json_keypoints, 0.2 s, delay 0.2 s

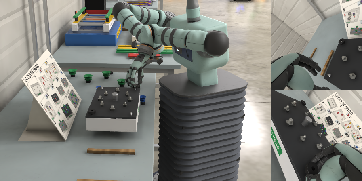R 395 88 125, 0 0 -100, 100 -10 0, 22, tips 13 22 104, 21 57 105, 6 55 105. L 471 291 218, 0 0 -100, -77 -64 0, 38, tips 13 -14 105, 20 -65 106, 5 -64 105. Base. Camera 1005 1622 750, -35 -86 -37, -93 37 0
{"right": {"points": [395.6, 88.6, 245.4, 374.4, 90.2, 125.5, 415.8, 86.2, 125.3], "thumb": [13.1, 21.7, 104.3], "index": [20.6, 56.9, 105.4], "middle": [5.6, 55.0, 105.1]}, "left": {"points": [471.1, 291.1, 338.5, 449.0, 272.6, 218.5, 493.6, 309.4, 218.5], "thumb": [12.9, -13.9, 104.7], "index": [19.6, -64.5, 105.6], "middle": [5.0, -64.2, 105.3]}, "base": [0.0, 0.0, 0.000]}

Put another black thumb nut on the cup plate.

{"right": {"points": [395.0, 91.5, 243.5, 383.1, 97.5, 123.5, 406.5, 84.8, 123.5], "thumb": [14.3, 31.7, 102.1], "index": [19.7, 51.4, 104.2], "middle": [5.4, 50.5, 103.6]}, "left": {"points": [471.2, 290.7, 338.5, 449.1, 272.3, 218.5, 493.7, 309.2, 218.5], "thumb": [13.6, -13.9, 104.9], "middle": [5.0, -64.3, 105.3]}, "base": [0.0, -0.1, 0.000]}
